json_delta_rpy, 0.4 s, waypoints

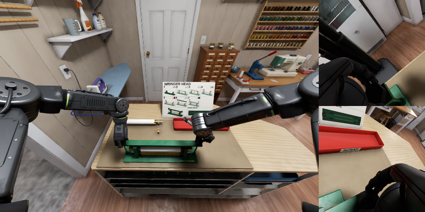R 449 -208 167, -8 13 -99, 50 -85 -15, 30, tips 13 18 104, 21 60 106, 5 60 105, -8 33 50, -18 33 45. L 448 202 167, 15 1 -99, 99 2 15, 29, tips 12 -19 104, 21 -60 105, 6 -61 105, -8 -33 50, -18 -34 45. Base. Camera 139 1 669, 76 1 -65, 1 -100 0

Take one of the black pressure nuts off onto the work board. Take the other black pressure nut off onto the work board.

{"right": {"position": {"x": -0.5, "y": 0.2, "z": 0.6}, "rotation": {"roll": -0.2, "pitch": -0.1, "yaw": 59.1}, "grip": 0.18, "thumb": {"thumb_x": 1.0, "thumb_y": 17.0, "thumb_z": -4.0}, "index": {"index_x": -2.0, "index_y": -10.0, "index_z": -2.0}, "middle": {"middle_x": 0.0, "middle_y": -7.1, "middle_z": -2.0}, "ring": {"ring_x": -1.0, "ring_y": 1.0, "ring_z": -2.0}, "little": {"little_x": -0.1, "little_y": 1.0, "little_z": -1.5}}, "left": {"position": {"x": 0.5, "y": -1.0, "z": 0.6}, "rotation": {"roll": 0.0, "pitch": -0.5, "yaw": 56.6}, "grip": 0.18, "thumb": {"thumb_x": 1.7, "thumb_y": -15.8, "thumb_z": -3.8}, "index": {"index_x": -1.6, "index_y": 8.2, "index_z": -1.6}, "middle": {"middle_x": -0.3, "middle_y": 9.5, "middle_z": -2.9}, "ring": {"ring_x": 0.0, "ring_y": -1.0, "ring_z": -2.0}, "little": {"little_x": 0.0, "little_y": 0.0, "little_z": -2.0}}, "base": {"forward": 0.2, "left": -0.1, "turn_left": 0.0}}
